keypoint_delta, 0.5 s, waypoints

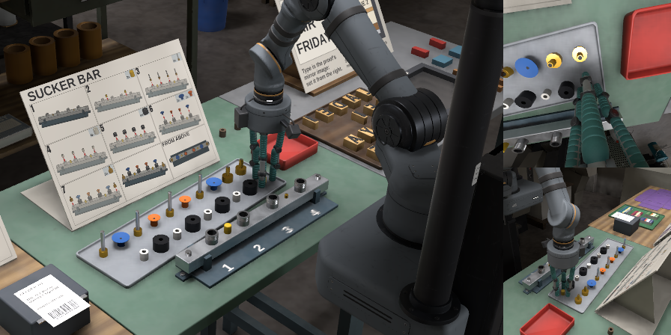R 78 1024 1599, 1 100 0, 16 0 99, 28. Camera 1046, 3 53 85, 100 -5 0

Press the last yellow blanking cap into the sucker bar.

R500502500503500521496500480
